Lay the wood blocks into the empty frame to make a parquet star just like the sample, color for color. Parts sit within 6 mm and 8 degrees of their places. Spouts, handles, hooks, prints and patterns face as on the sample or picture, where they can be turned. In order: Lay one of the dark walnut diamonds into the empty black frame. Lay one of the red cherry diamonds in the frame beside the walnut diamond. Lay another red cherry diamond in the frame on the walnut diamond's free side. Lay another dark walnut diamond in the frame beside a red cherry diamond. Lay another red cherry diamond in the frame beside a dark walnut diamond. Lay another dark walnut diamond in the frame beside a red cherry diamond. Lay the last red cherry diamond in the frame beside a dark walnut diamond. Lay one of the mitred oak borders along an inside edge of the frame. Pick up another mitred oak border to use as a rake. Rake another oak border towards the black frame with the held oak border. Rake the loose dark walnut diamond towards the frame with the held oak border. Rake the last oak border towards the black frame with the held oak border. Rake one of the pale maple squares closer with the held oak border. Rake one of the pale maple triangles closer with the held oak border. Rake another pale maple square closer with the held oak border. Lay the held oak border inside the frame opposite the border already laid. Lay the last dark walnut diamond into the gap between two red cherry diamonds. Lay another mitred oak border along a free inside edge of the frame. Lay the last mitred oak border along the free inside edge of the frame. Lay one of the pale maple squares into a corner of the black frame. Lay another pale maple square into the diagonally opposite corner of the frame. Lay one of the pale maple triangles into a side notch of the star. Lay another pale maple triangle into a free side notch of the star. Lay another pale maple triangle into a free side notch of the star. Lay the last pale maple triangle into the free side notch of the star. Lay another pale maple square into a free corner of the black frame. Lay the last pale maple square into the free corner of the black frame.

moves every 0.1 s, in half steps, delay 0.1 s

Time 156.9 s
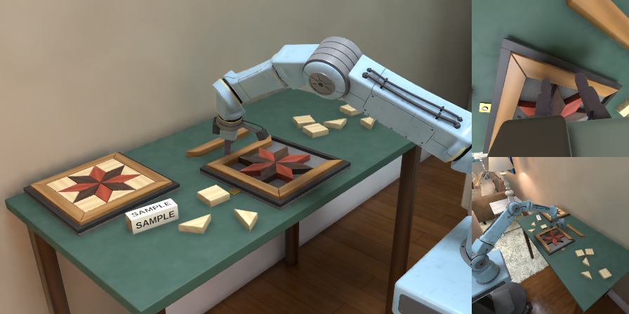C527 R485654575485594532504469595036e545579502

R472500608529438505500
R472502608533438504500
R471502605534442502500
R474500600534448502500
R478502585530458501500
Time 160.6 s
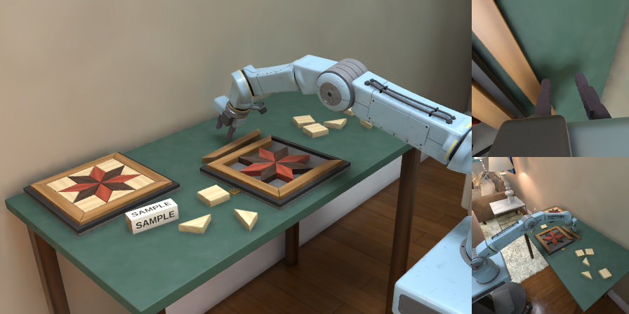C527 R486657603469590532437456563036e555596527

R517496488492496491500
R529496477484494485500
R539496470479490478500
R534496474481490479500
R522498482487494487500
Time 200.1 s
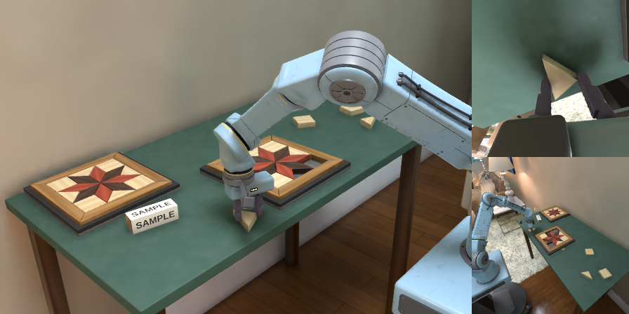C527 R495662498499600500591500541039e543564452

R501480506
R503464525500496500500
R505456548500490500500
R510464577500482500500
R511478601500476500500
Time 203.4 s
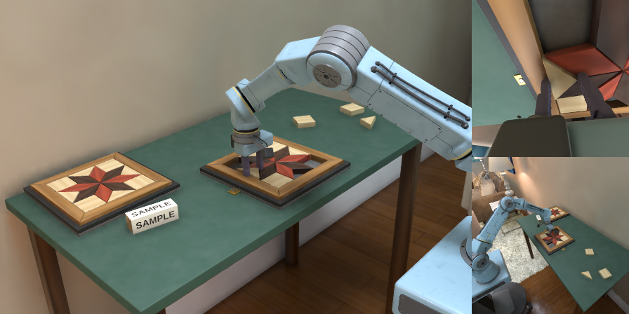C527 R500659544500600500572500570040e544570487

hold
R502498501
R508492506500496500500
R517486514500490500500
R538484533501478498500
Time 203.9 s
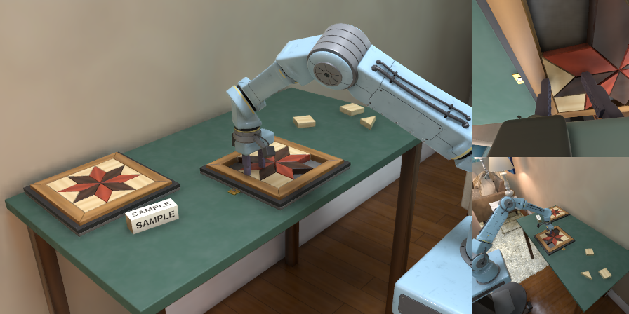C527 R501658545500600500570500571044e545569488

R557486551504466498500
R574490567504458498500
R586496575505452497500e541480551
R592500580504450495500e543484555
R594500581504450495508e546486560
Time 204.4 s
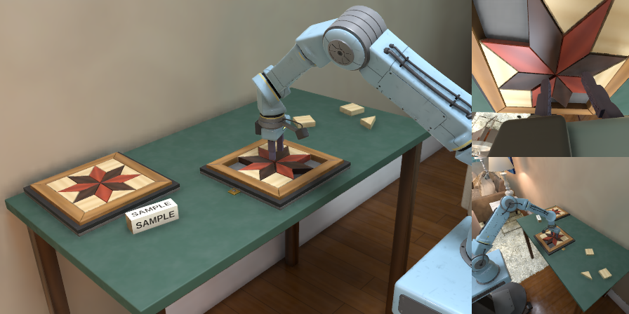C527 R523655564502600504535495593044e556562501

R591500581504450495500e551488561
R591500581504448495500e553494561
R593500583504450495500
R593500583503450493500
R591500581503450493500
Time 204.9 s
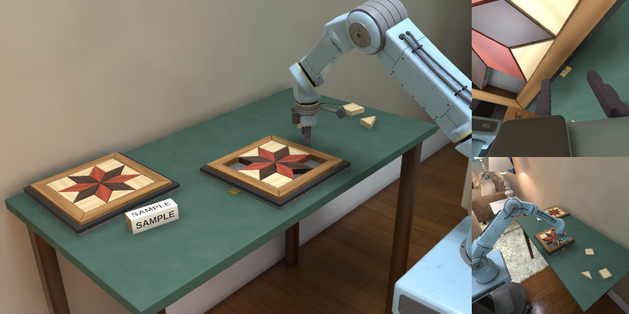C527 R546655584504600509493492599052e568560515

R591500581503450493500
R594500581503450493500
R594500581503450493500
R594500581502450491500e560520553
R591500581502450491500e558526549
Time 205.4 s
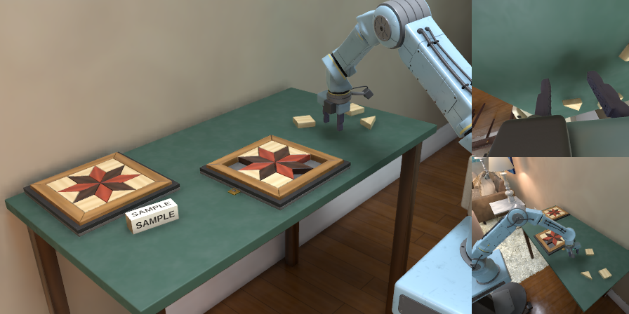C527 R572655606506599514447492584052e585563530

R590502580502450491500e562530550
R593500583502450491500e565534550
R586500575502454491500
R574502565502460491500
R555504547501470493500
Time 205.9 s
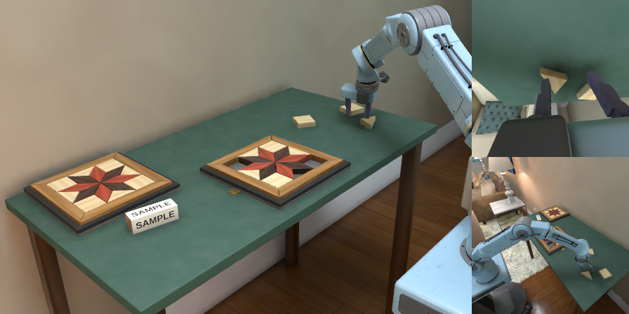C527 R598656629508598518413498549052e604573546

R535508530501482496500
R514506514501492498500
hold
hold
R500500500
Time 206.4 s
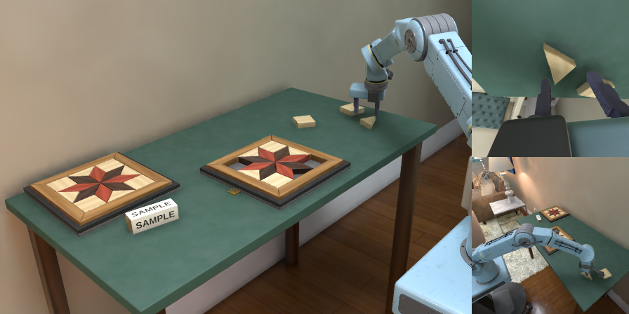C527 R602657633508598519409499541052e608577548

hold
R500504500
R498508499
R498518499498498499500
R498524499
R500524500500500500500
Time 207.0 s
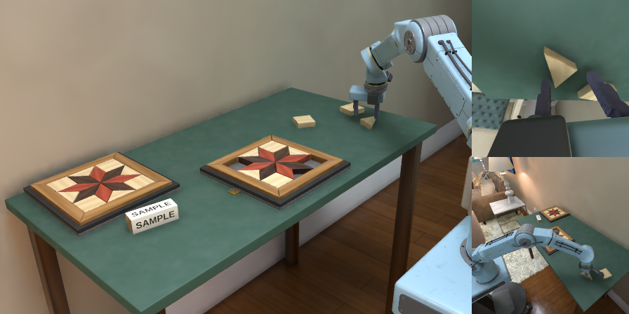C527 R602660633509598519409500541052e607578549

R500516500500500500479
hold
hold
R500500500
hold
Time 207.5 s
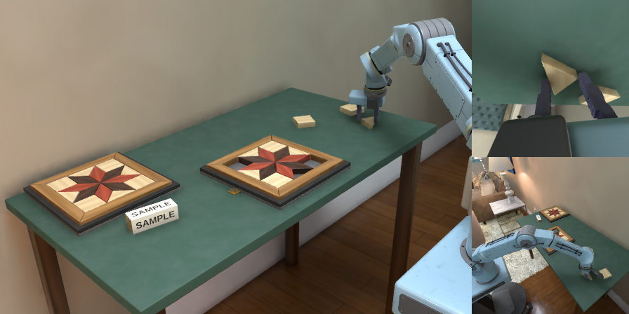C527 R602662633509598519409500541040e607579550

hold
hold
R498492499
R497484497
R488470486500502500500
R478458470500504500500
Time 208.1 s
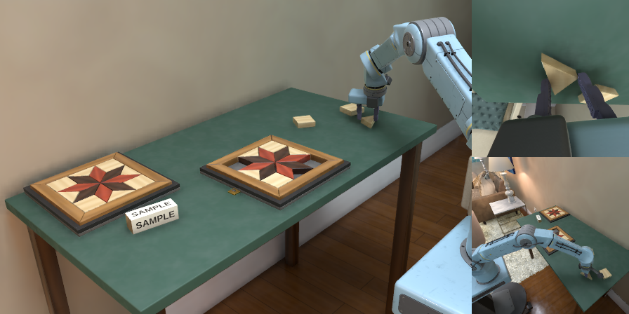C527 R602661633509598519409500541039e607578549

R460460445500506500500
R447472426500510500500
R435486412500512500500
R430494405500512500500
R429500404500510500500e444456439
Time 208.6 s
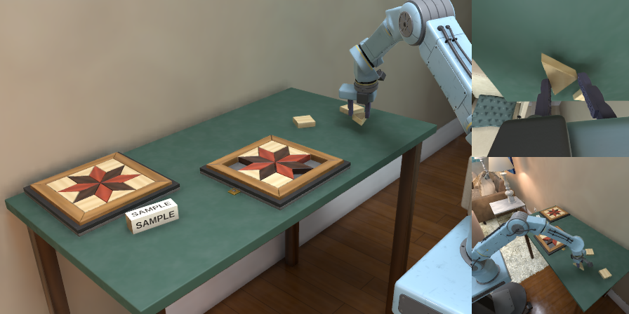C527 R590652617510598519412500547039e600563537

R428500401500512500500
R428500401498512499500
R430500402498512499500
R429500404500512500500
R428498401500512500500
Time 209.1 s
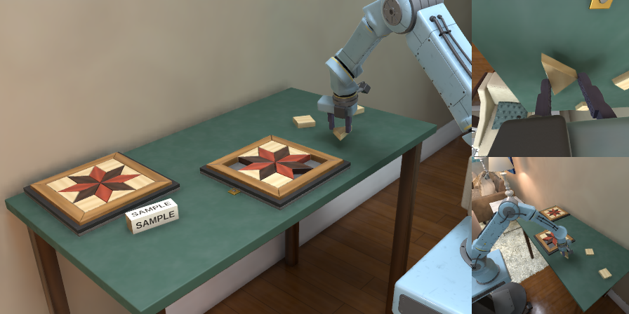C527 R571652590512598518418500557039e585552521

R431500404498512499500
R428500401500512500500e455486435
R427500403500512500500e456488434
R429500404500510500500e459492436
R437502413500510500500e466496444
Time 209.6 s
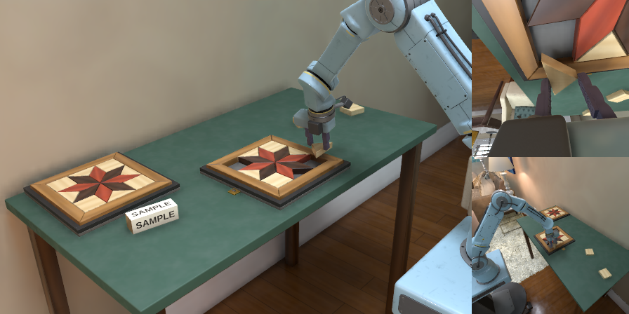C527 R551652563513598516425499566039e573547503

R445504422500510500500e471498451
R460506445497506500500e478502467
R475510464497504500500e482504481
R487508484e491504492
hold
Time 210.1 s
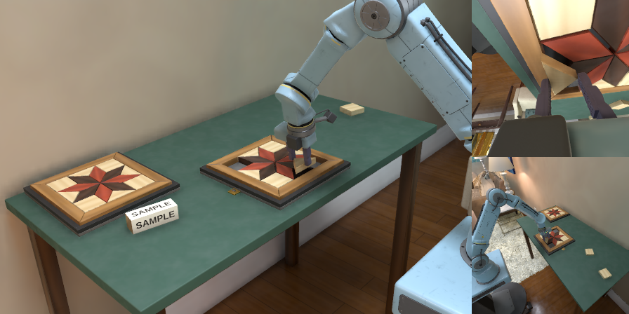C527 R537654545514598515430500571039e565547491

R500500500
hold
hold
R500504500
R502508501
R502510501
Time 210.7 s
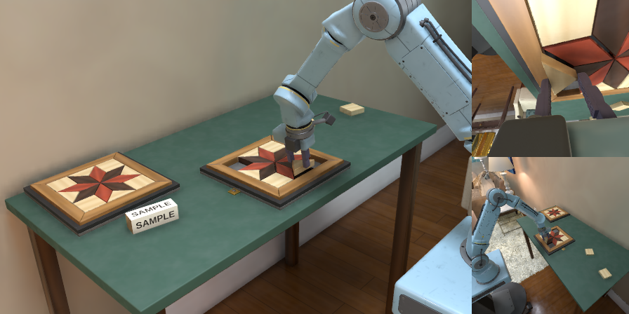C527 R537654544514598514430500571039e565548491

R500510500
R500510500
R500510500
R500508500
R500508500
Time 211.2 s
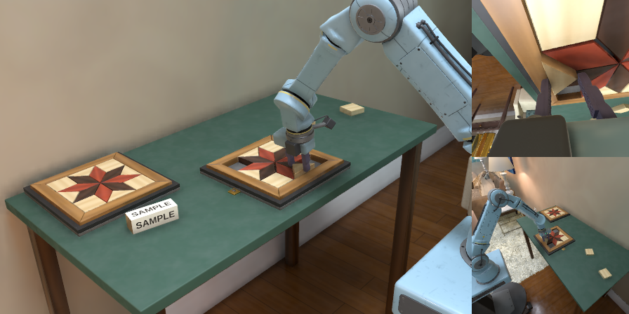C527 R537657545514598514430500571039e564549492

R500506500
hold
hold
R500500500500500500510
R500500500500500500505
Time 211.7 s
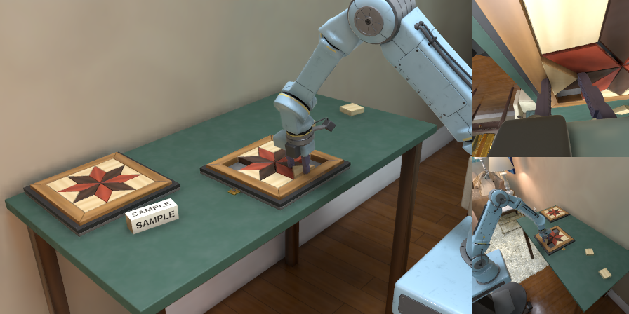C527 R537658545514598514430500571039e564550493

hold
R502496501502502501500
R502486504502504501500
R507474511503512503500
R512464520508526506500
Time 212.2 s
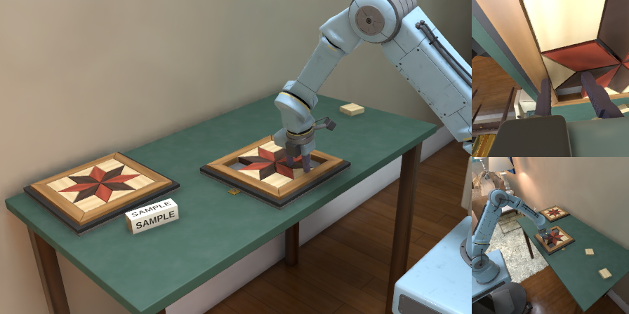C527 R537657545514598515431499572045e564549492

R518466535511540512500
R524480547513552516500
R527492555513560518500
R527498555512562520500
R528500558512562523500
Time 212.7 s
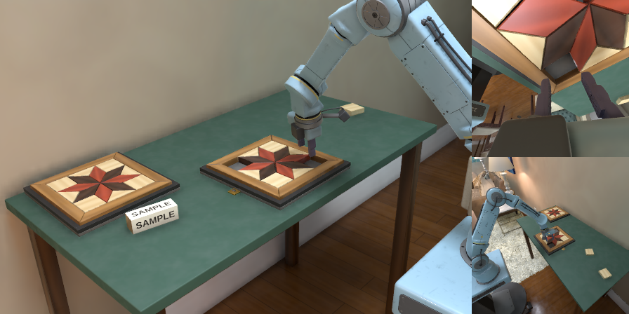C527 R543650555510598520466484593045e568546492

R528502561512562523500
R526500557511562522500
R526500557510562523500e495512519
R528500558510562526500
R528500558509562528525
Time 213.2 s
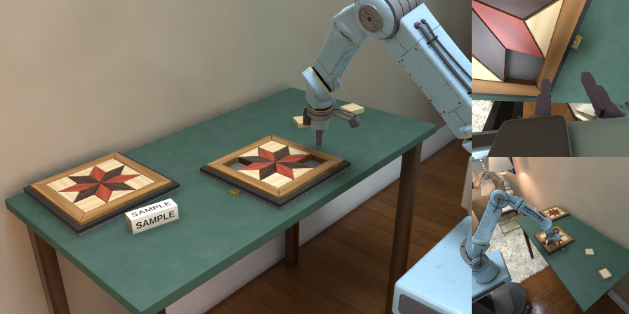C527 R550650571502596527528474592045e568549498

R528500558507562526500
R528500558506562528500
R526500557505560529500
R528500558505560529500
R526500557505560529500
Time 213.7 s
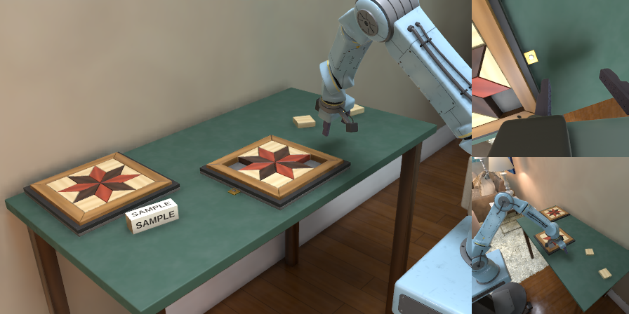C527 R558650587495594534580484557070e570552507

R528500558503560531500
R529500559501560534500
R528500558501558534500e509522533
R526502557499558533500e506524533
R526500557498558534500e511524534
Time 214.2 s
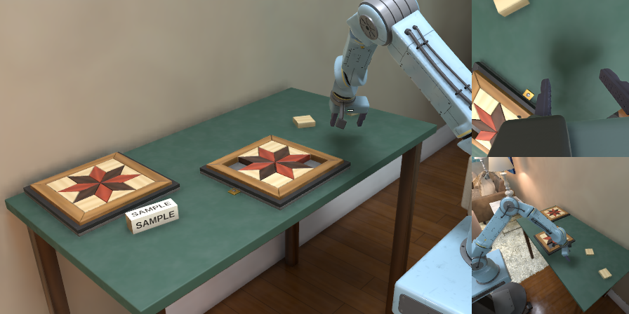C527 R566651605487590541599515498070e573558518

R528500558497556536500
R528500558498556537500
R528500558497556539500
R528500558495556537500
R528500558493554538500
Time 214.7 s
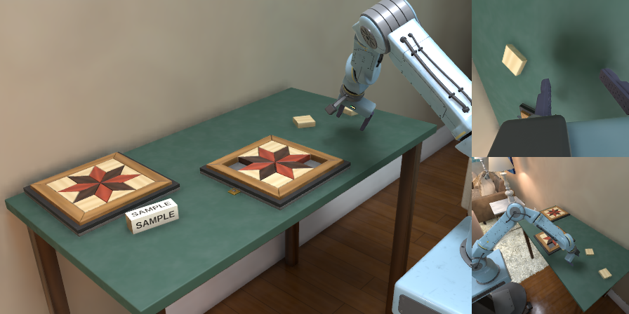C527 R573650619481586547577543453070e577564526

R526500557493554541500
R529500557493554541500
R526500557493552541500
R528500558492552542500
R530500558490552544500
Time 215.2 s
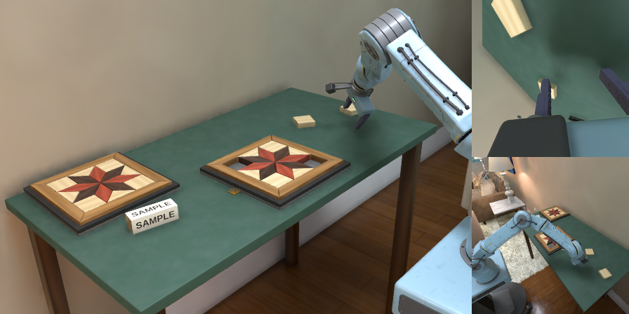C527 R580651635475581553523558422070e581573536

R528500558489550542500
R526500557488550544500
R526500557488548544500
R530500558488548547500
R528502558488548547500
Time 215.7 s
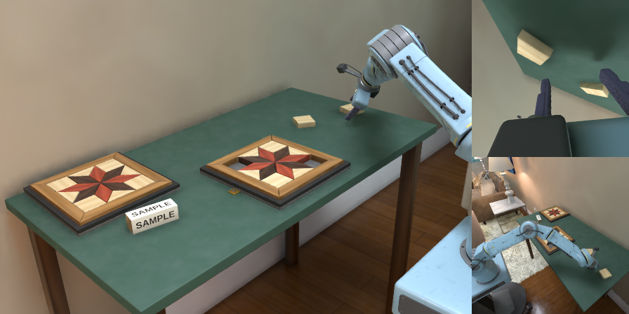C527 R589650653468574559456543421070e591587548

R528504558485546547500
R524510553485542544500
R524518547489538540500
R518520535492526529500
R512518523494516521500
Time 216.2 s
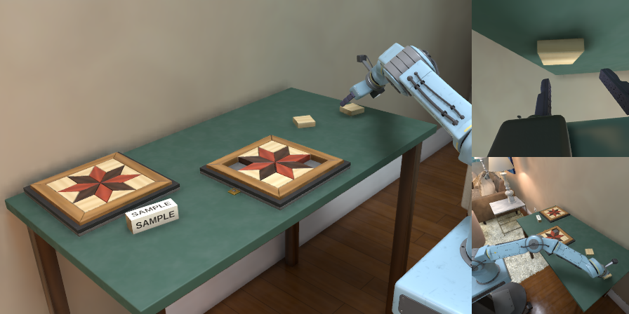C527 R596653667463568563417507444070e603602556

R506510512497510510500
hold
hold
hold
R500502500
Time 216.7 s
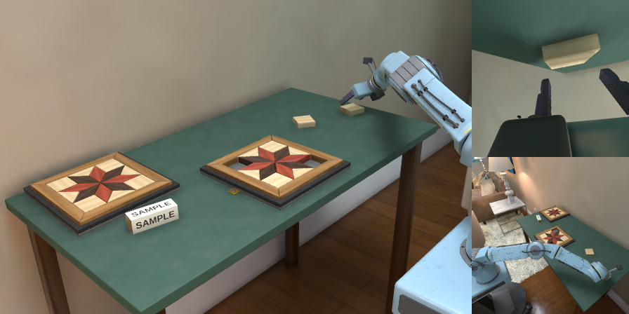C527 R597655669462567564414500449070e604605557

R500504500
R502510501
R500518500
R500526500
R500522500
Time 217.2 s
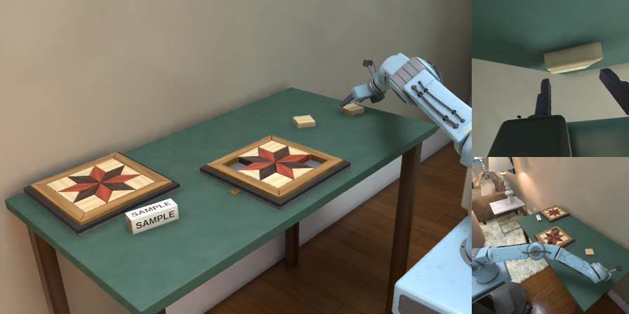C527 R597659669462567564414500449070e605607558

R500514500500500500480
R500506500
hold
hold
hold
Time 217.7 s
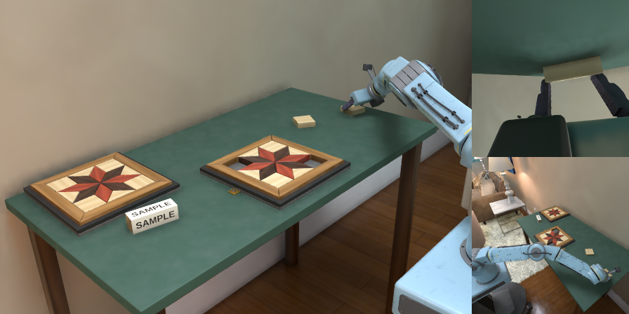C527 R597661669462567564414500449058e605608558

hold
R500498500
R500492497500500500490
R498482496500498500500
R488466483500490500500e486468492
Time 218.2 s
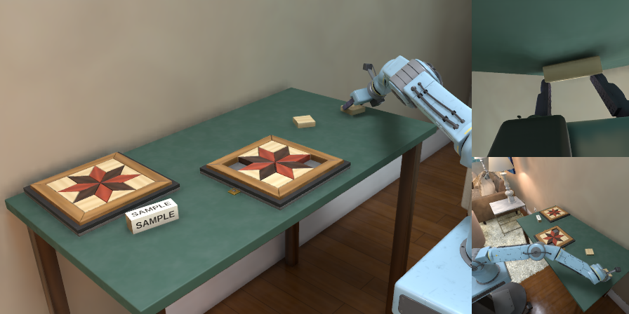C527 R597660669462567564414500449057e605607558

R481458467500482500500e480448484
R467460442500472500500e475432477
R456474421500460500500
R446486405500452500500
R442496400499450502500
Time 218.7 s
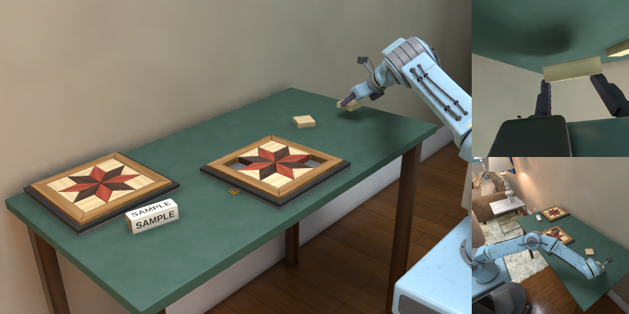C527 R587651652445566550433501425057e599589551

R439500397497448500500
R440500395497446500500
R442500394499446502500
R442500394500446500500e486466479
R442500397498446499500
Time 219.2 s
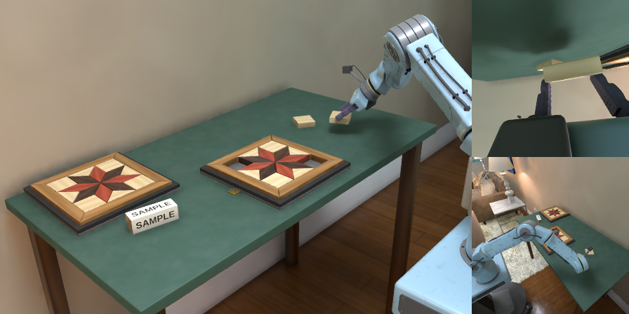C527 R573651626428566522471501404057e597578546

R441500398498448499500
R442500397497448500500
R442500397497448500500
R444500398500446500500
R440500395500446500500
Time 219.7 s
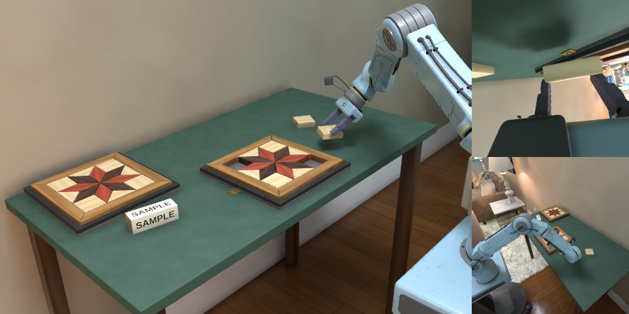C527 R557651598427567486520501402057e592570540

R440500395498448499500
R444500398498448499500
R450502409500452500500
R458506425500460500500
R470510448498472499500
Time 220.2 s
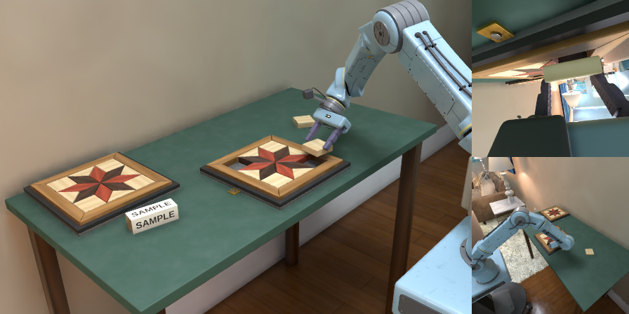C527 R542651572441567455562501421057e585566533

R481510467498484499500
R493508484500492500500
hold
hold
hold
hold
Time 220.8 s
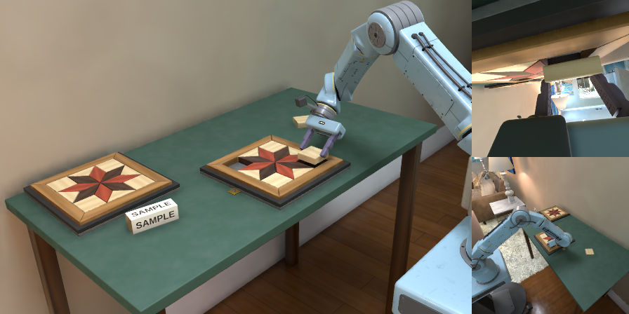C527 R538653566447567448570501429057e582567532

R499504502500502500500
R499510502
R500512500500502500500
R500510500
R500510500
R500510500
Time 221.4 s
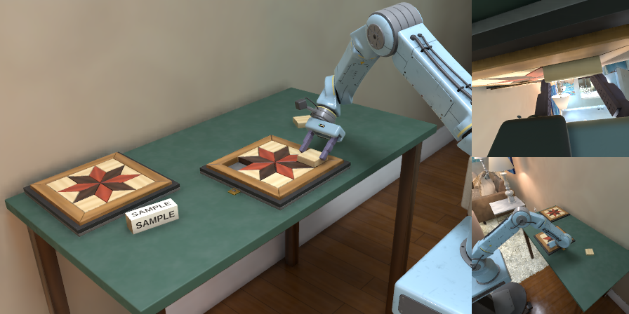C527 R538655566446567449569501428057e582568533

R500508500
R500508500
R500506500
hold
hold
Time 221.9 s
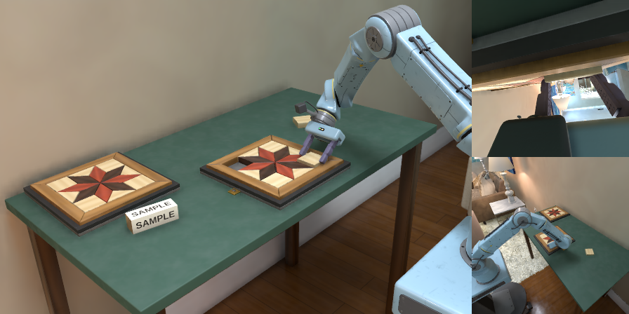C527 R538658566446567449569501428057e581569533

R500500500500500500510
R500500500500500500505e493502497
hold
hold
R502498504500502497500
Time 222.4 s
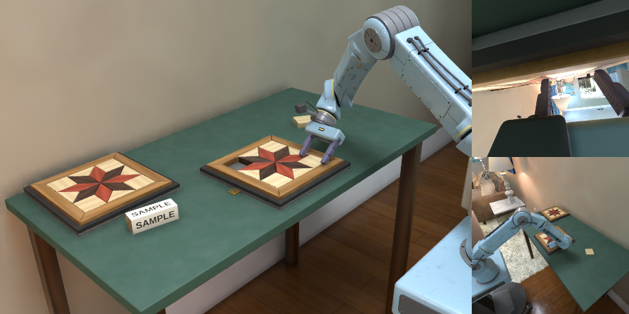C527 R538658566446567449569501428062e580569533

R500490513501506493500
R503484525503516487500
R507486542505528478500
R510490557505540471500
R513496570505550468500
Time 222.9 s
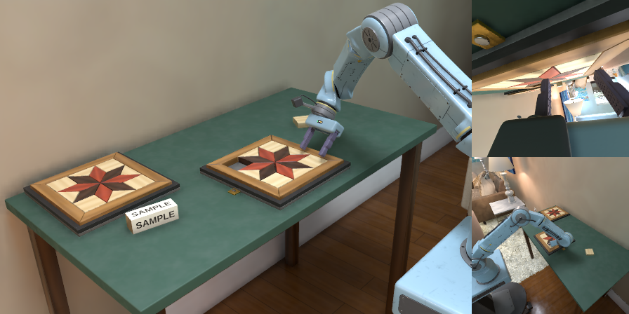C527 R539655573448575459556494418062e579568531

R515500577508556468508
R517502578510560472500
R517502578512564476500
R517500581514566480500
R517500581515566484500
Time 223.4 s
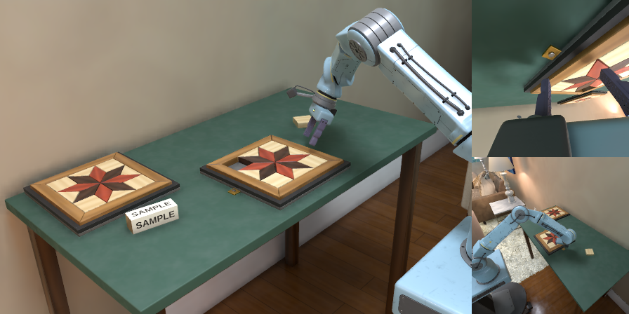C527 R544654594456590493502492400070e571570526

R518502579516566490500
R518502579517566495500
R518502579520566501500
R518502579522566505500
R518502579522564510500
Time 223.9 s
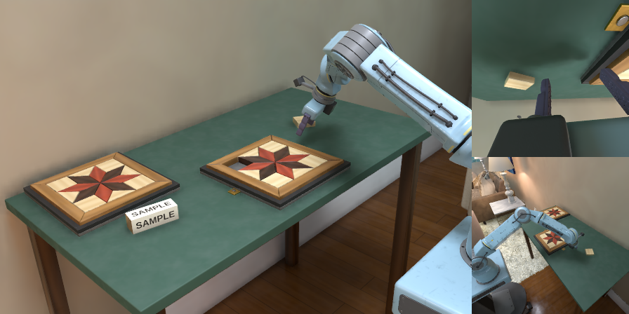C527 R549654618470589534438508422070e561580524

R518504579524564514500e472552503
R518504579526562519500e475556506
R515502577526556521500e483556512
R518502571525548523500e492548514
R514504555521538522500e496542515
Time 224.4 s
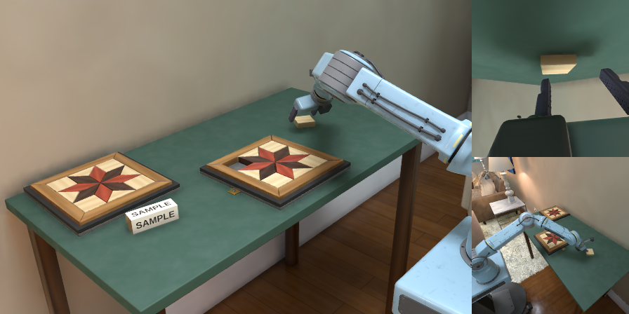C527 R553654637481575563407507464070e556591526

R511506537516526515500
R506508521511514509500
hold
hold
R502502501500500500500
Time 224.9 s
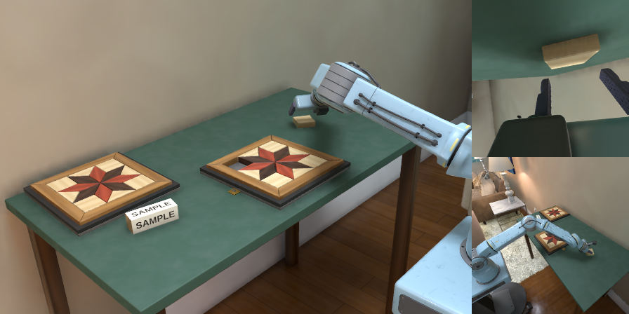C527 R555655644486566573402500481070e555598528

hold
hold
R498504499
R500510500
R500520500
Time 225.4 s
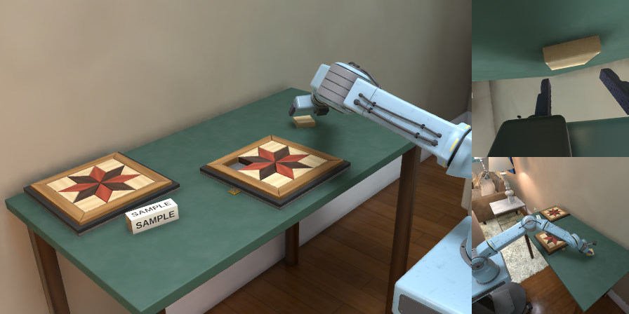C527 R555656644486566573402500481070e555598528

R500524500
R500522500
R500514500500500500479
hold
hold
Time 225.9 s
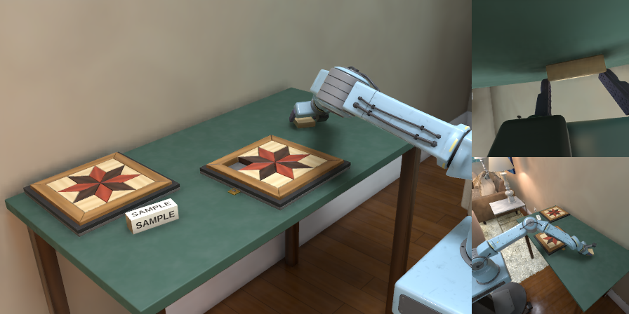C527 R555661644486566573402500481065e555601529

R500500500
hold
hold
R500498500
R500492500
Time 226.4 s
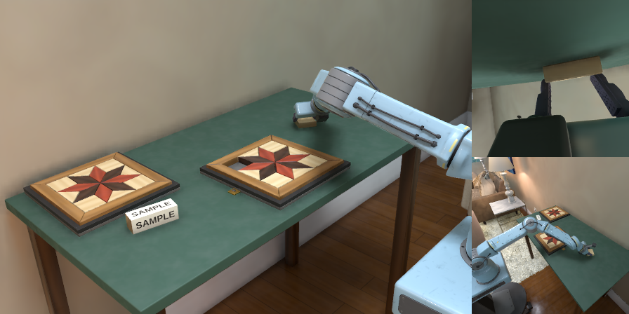C527 R555661644486566573402500481057e555601529

R497482497500498500500
R487466484500488500500
R474456469500476500500e496454479
R459462452500462500500e490458471
R447476439500452500500e491458472
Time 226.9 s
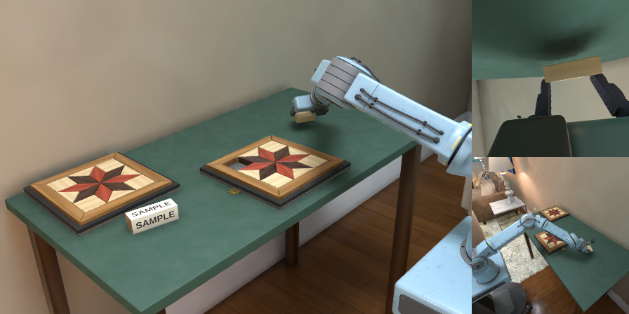C527 R551653639477566571405500468057e555595526

R435486427499442502500e499456476
R430496418499434502500e505460484
R425500414500430500500e509466489
R424500413498430499500e512470494
R427500413497430500500e513478500
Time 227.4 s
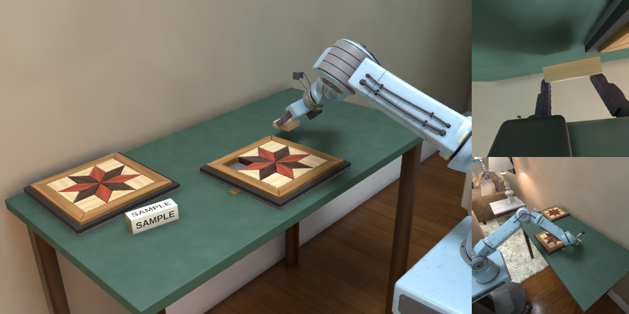C527 R530651616439567543443501418057e555582520

R427500413499430502500
R427500413499430502500
R425500414498430499500
R425500414498430499500
R427500413500430500500e494520508
